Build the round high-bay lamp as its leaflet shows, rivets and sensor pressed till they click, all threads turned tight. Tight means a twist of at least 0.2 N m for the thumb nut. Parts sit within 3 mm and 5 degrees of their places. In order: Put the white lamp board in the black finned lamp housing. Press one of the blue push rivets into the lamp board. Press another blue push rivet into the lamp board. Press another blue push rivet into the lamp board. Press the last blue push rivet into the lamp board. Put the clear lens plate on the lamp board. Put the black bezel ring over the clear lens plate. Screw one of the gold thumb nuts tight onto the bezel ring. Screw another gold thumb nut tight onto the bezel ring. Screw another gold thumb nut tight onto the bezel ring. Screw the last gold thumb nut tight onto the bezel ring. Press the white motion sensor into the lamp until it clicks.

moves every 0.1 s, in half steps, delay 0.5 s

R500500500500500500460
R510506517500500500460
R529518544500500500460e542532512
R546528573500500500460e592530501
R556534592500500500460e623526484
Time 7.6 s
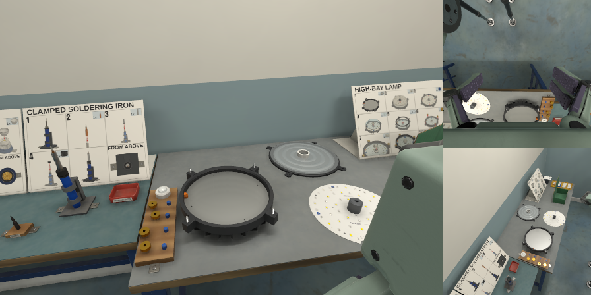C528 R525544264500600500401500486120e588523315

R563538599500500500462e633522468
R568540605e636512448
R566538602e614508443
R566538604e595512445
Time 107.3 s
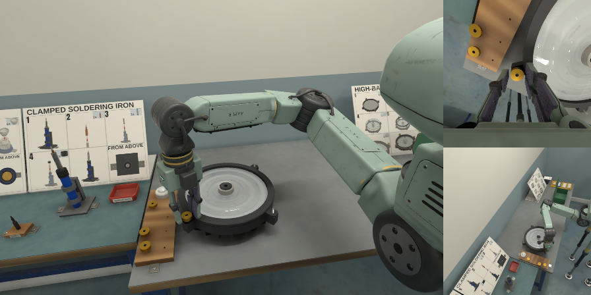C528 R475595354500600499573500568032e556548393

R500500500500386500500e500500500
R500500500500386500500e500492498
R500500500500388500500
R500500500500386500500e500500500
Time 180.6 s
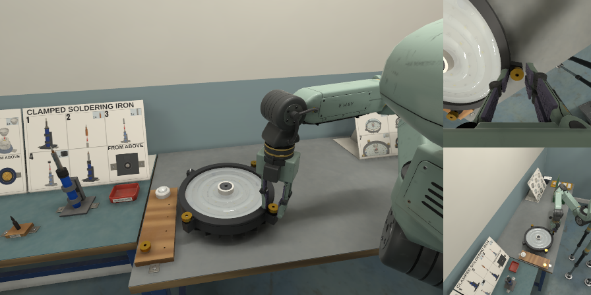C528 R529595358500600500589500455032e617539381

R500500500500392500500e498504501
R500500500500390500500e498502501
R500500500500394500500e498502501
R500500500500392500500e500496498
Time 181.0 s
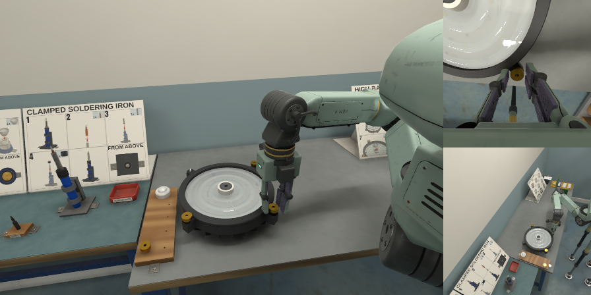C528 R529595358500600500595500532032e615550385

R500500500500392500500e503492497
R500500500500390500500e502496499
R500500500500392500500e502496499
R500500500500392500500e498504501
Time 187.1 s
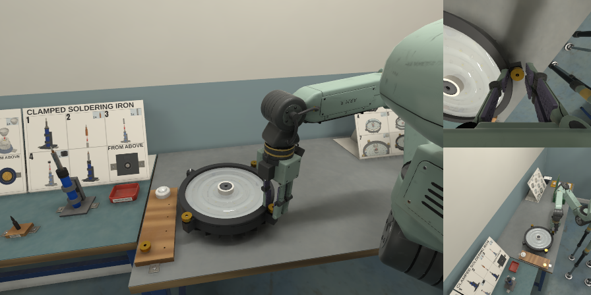C528 R529596359500600500563500422032e618533377

R500500500500388500500e500492498
R500500500502388500500e498498500
R500500500502386500500e498504501
R500500500500386500500e500496498
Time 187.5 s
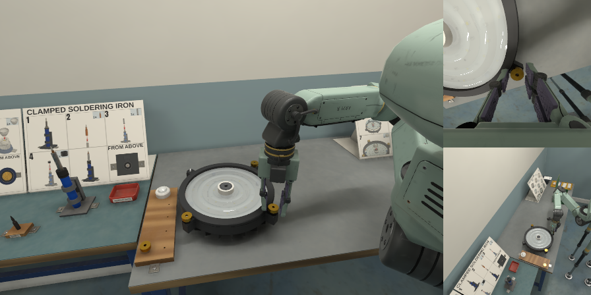C528 R529595359500600500599500488032e616546384

R500500500500388500500e502496499
R500500500500386500500e500500500
R500500500500384500500e500504502
R500500500500388500500e497508503
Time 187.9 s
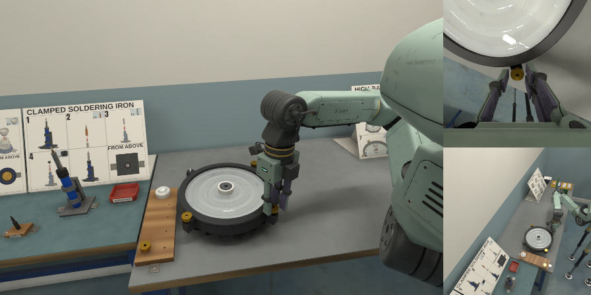C528 R529595358500600500574500567032e615549385

R500500500500388500500e500498500
R500500500500384500500e500498500
R500500500500384500500e498504501
R500500500500386500500e500496498
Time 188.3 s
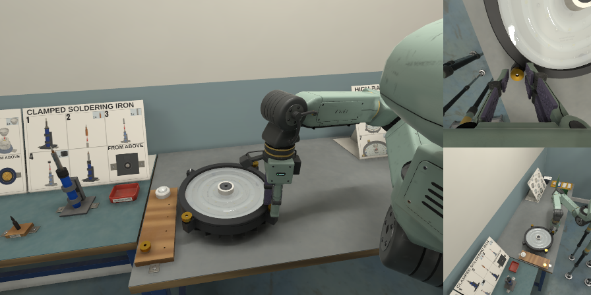C528 R529595358500600500496500600032e615549385

R500500500500388500500e503490497
R500500500500388500500e500504502
R500500500500384500500e500504502
R500500500500386500500e500498500
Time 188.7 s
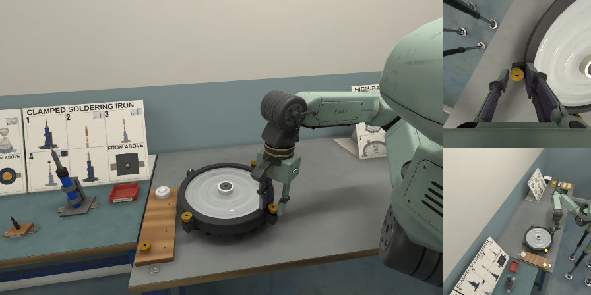C528 R529595358500600500422500563032e614550385

R500500500500386500500e500500500
R500500500500390500487e500500500
R500500500500424500500e503490497
R500500500500472500500
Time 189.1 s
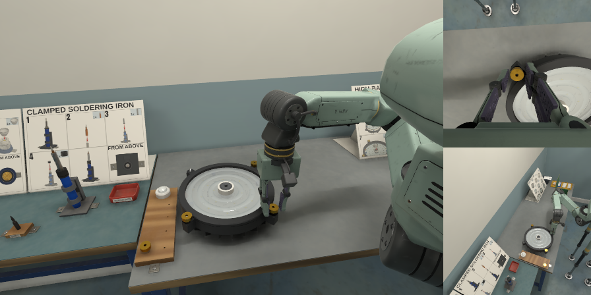C528 R529595358500600500402500482032e614550385

R500500500500494500500
hold
hold
R500500500500504500493
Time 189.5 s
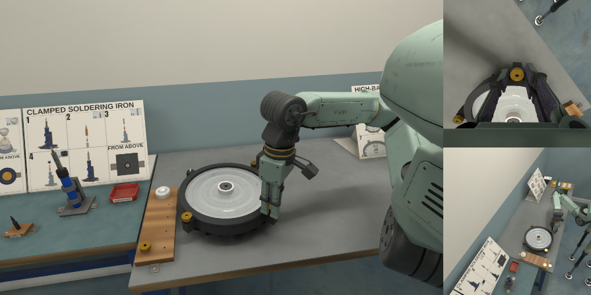C528 R529595358500600500449500414032e614550385

R500500500500540500504
R500500500500586500500
R500500500500612500500e516434467
R500500500500618500500e510452476
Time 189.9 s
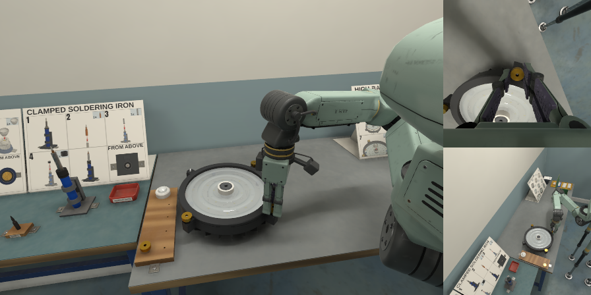C528 R529595359500600500461500408024e615549385

R500500500500618500500e505478489
R500500500500618500500e499492496
R500500500500616500500e502500499
R500500500500618500500e496500499
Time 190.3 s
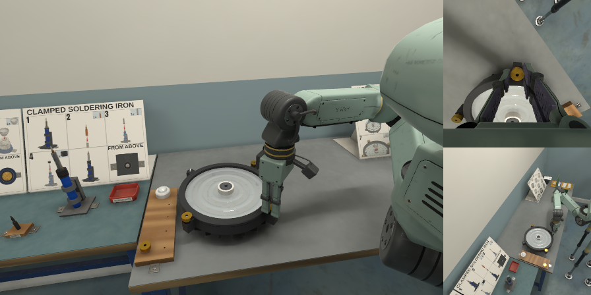C528 R529595359500600500434500425024e616544383

R500500500500616500500e499494498
R500500500500616500500e498498500
R500500500500616500500e498500500
R500500500500618500500e498504501
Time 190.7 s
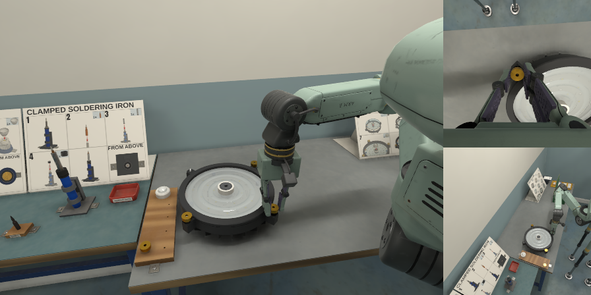C528 R529595359500600500400500504024e617537379

R500500500500618500500e498500500
R500500500500618500500e498502501
R500500500500618500500e498502501
R500500500500618500500e499494498
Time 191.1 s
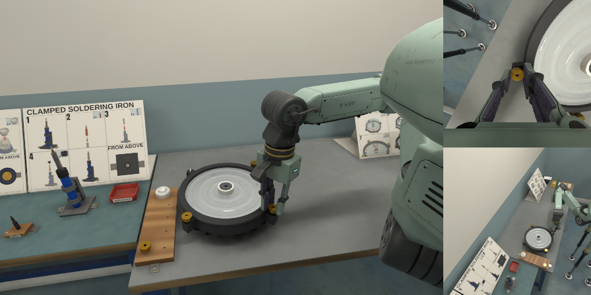C528 R529596358500600500440500580024e618537379

R500500500500616500500e500496498
R500500500500616500500e500504502
R500500500500620500500e500498498
R500500500500618500500e500496498
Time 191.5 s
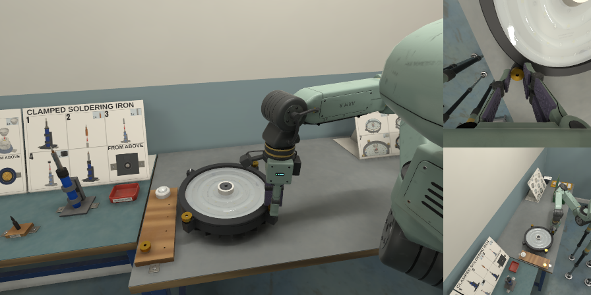C528 R529596358500600500524500597024e617537379

R500500500500620500500e500502502
R500498500500618500500e500498500
R500498500500618500500e501488494
R500498500500616500500
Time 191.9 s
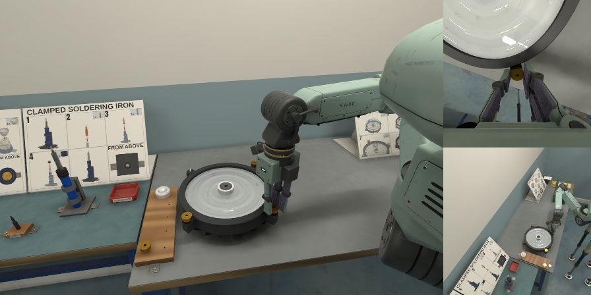C528 R529596358500600500585500552024e617537379

R500498500500578500500e505466481
R500498500500530500500
hold
hold
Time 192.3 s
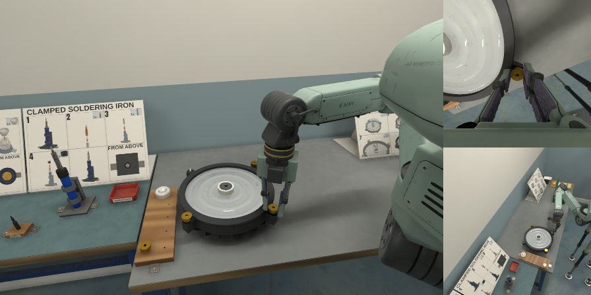C528 R529596358500600500590500457024e617536379

hold
hold
hold
R500496500
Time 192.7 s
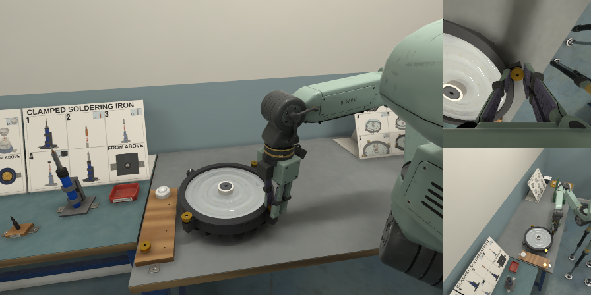C528 R529596359500600500552500414024e618531376

hold
hold
R500496500500500500510
R500496500500500500508
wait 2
R500502500500494500500
R500502498500478500500
R500502498500456500500
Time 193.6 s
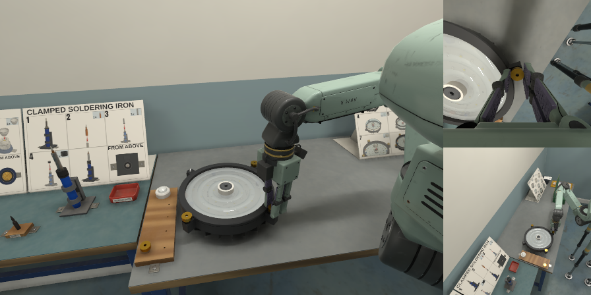C528 R529595359500600500552500414025e618531376

R500502500500422500500
R500500500500394500500e490564535
R500500500500388500500
R500502500500386500500
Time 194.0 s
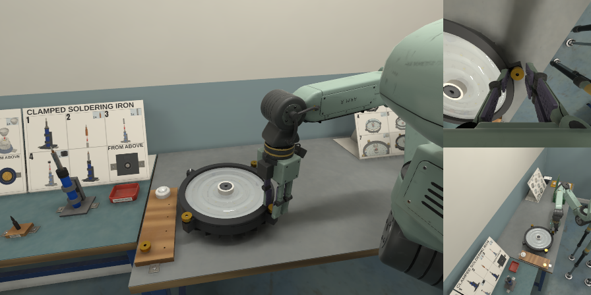C528 R529595359500600500555500417032e618531376

R500500500500388498500e490536518
R500500500500384498500e489524512
R500500500500386500500e497508503
R500500500500386500500e502494499
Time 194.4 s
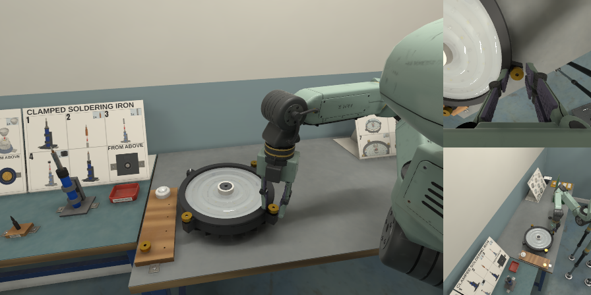C528 R529595358500600500590500455032e617540381

R500500500500386500500e500494498
R500500500500384500500e500498498
R500500500500386500500e498504501
R500500500500388500500e497506503
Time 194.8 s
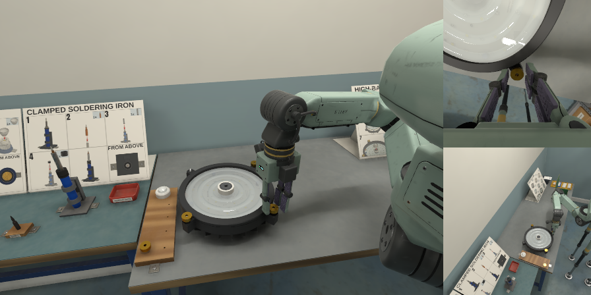C528 R529595358500600500587500549032e614550385

R500500500500384500500e502496499
R500500500500384500500e503492497
R500500500500386500500e500506502
R500500500500384500500e500506502
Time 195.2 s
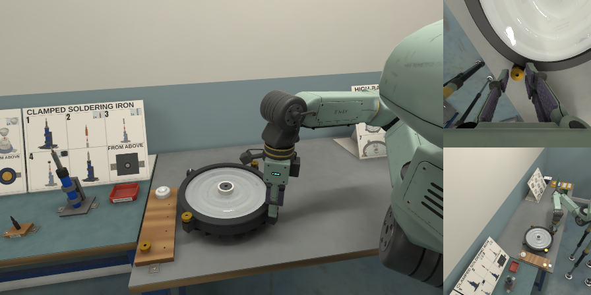C528 R529595358500600500520500598032e614549385

R500500500500386500500e500496498
R500500500500386500500e500500500
R500500500500384500500e500496498
R500500500500384500500e498504501
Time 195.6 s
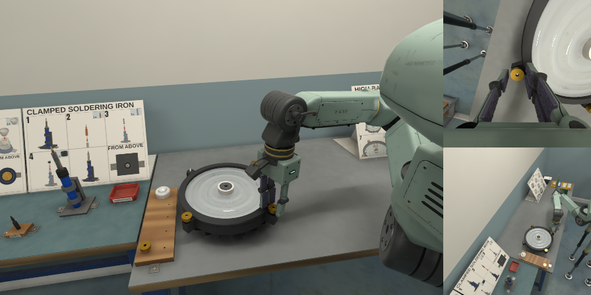C528 R529595358500600500447500585032e614549385

R500500500500384500500e498504501
R500500500500384500500e500496498
R500500500500386500500e501490496
R500500500500404500487e501492496
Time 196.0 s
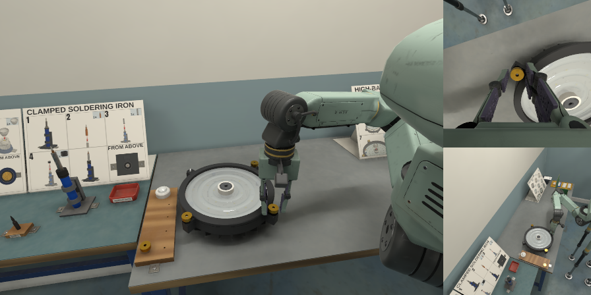C528 R529596358500600500400500504032e614550385

R500500500500448500500
R500500500500486500500
hold
R500500498500500500500
